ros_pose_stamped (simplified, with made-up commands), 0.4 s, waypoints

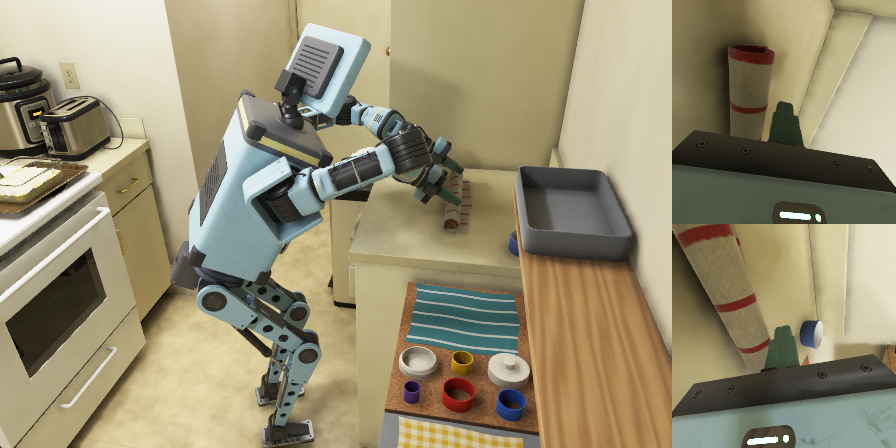R 596 -156 76, 76 -37 -53, 48 -24 85, 0. L 700 55 75, 76 -38 -53, 48 -23 85, 0. Base. Camera -69 -1516 867, 18 85 -50, 97 -22 -4
right_pose: {position: {x: 0.5961, y: -0.1564, z: 0.0759}, orientation: {x: 0.744, y: 0.462, z: 0.255, w: 0.409}}
right_gripper: {position: 0.0000}
left_pose: {position: {x: 0.7005, y: 0.0547, z: 0.0749}, orientation: {x: 0.744, y: 0.461, z: 0.253, w: 0.412}}
left_gripper: {position: 0.0000}
base: {forward: 0.0000, left: 0.0000, turn_left: 0.000}

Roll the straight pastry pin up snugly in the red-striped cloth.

right_pose: {position: {x: 0.5865, y: -0.1516, z: 0.0828}, orientation: {x: 0.743, y: 0.462, z: 0.254, w: 0.413}}
right_gripper: {position: 0.0002}
left_pose: {position: {x: 0.6908, y: 0.0595, z: 0.0819}, orientation: {x: 0.745, y: 0.461, z: 0.252, w: 0.411}}
left_gripper: {position: 0.0002}
base: {forward: 0.0002, left: 0.0000, turn_left: 0.000}
